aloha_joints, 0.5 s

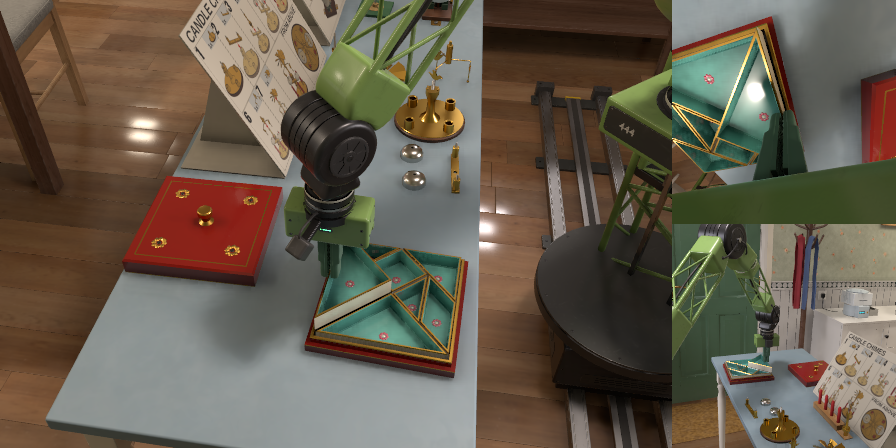R joints 1 43 97 0 41 135, 897 -16 849, 0 0 -100, 69 -72 0, 2. Torso joints 554. Base. Camera 1245 539 1574, -39 -61 -69, -84 55 -1
[0.019, 0.746, 1.686, 0.000, 0.711, 2.354, 0.02, 0.554, 0.000, 0.000, 0.000]

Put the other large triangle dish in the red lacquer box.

[0.018, 0.758, 1.694, 0.001, 0.691, 2.354, 0.00, 0.554, 0.000, 0.000, 0.000]
